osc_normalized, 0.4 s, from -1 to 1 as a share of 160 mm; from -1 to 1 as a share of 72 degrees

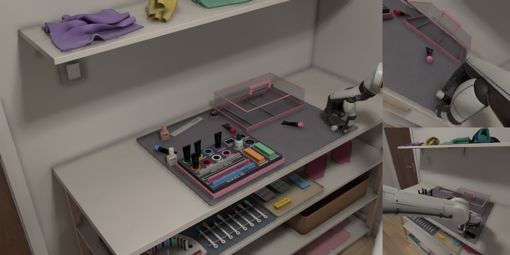R 424 -328 30, 3 -1 -100, 89 -45 3, 26, tips 22 33 177, 21 99 178, 9 62 105, -14 57 94, -30 55 84. Base. Camera 153 1184 931, 45 -72 -52, -86 -51 -5

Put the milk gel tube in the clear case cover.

[0.000, 0.000, 0.000, 0.000, 0.000, 0.000, 0.82, 0.000, 0.063, -0.005, 0.002, -0.058, 0.001, 0.000, 0.000, 0.000, 0.000, 0.000, 0.000, 0.000, 0.000, 0.000, 0.000, 0.000, 0.000]
